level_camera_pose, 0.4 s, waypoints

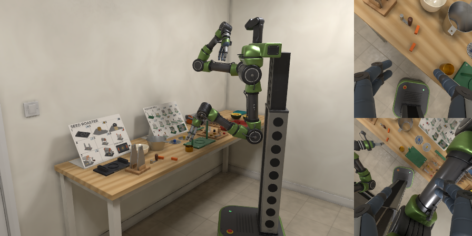R 336 93 2160, -15 99 -2, -10 0 99, 89, tips 0 -54 146, 12 52 147, -12 52 147. L 82 578 1818, -41 90 12, 8 -10 99, 85, tips 0 52 146, 12 -51 146, -12 -51 146. Base. Camera 1560, 0 24 97, 100 0 0
R584523790485599498490500599089t500500500i500500500m500500500 L521644705459590512508490599085t500500500i500500500m500500500 B500500500

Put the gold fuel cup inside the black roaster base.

R584523790485599498489500599090 B546535365
